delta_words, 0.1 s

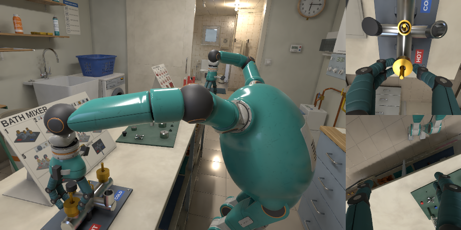R 245 300 1287, 0 100 1, -58 1 -82, 126, tips 0 -75 146, 12 74 147, -12 74 147. L -244 409 449, -3 100 2, 97 3 -24, 35, tips 0 26 146, 12 -25 147, -12 -25 147. Base. Camera 501, 1 33 95, 100 -5 0

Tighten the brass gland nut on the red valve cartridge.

L near 1 cw 16 close 17t500484494i500514495m500514495 B500500500
